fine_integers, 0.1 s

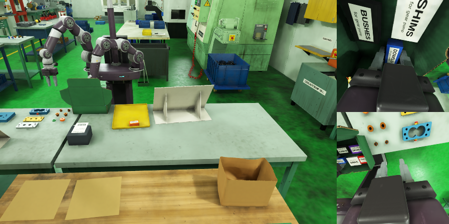R 324 -419 1061, 6 0 -100, 0 -100 0, 36. L 312 -82 874, 1 21 -98, -100 6 0, 46. Base. Camera 1906 307 1695, -87 8 -49, 8 100 2
32427,-41894,106113,-31399,72,-872,3645,31209,-8177,87383,-20391,21745,2198,4553,0,0,0

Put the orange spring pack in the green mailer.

32394,-41877,106127,-31402,72,-863,3645,31216,-8220,88900,-20385,21759,2189,4553,3,11,-1
